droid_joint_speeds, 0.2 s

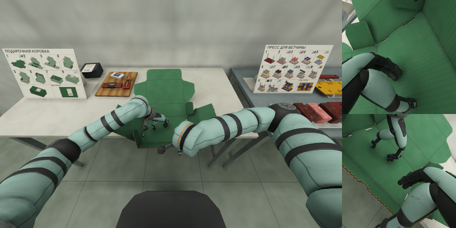R joints 75 37 -75 132 88 -126 146, 357 -31 892, -12 -1 -99, 99 6 -13, 80, tips 13 -7 104, 17 84 105, 3 86 106. L joints 50 35 -45 98 83 -85 16, 480 62 819, -6 12 -99, -42 90 13, 47, tips 13 -11 105, 18 -72 105, 3 -70 105. Torso joints 228. Base. Head 0 43. Camera 147 1 1347, 63 0 -78, 0 -100 0

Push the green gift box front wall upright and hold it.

[0.01, -0.02, 0.00, -0.02, 0.01, -0.01, 0.01, 0.00, 0.000, 0.000, 0.000, 0.004, 0.017, 0.000, 0.000, 0.000, 0.000, -0.01, 0.01, 0.01, 0.00, 0.01, 0.01, -0.02, 0.47, 0.000, 0.000, 0.000, -0.001, 0.007, -0.004, 0.002, 0.009, -0.002, 0.000, 0.000, 0.000, 0.00, 0.00, 0.00]
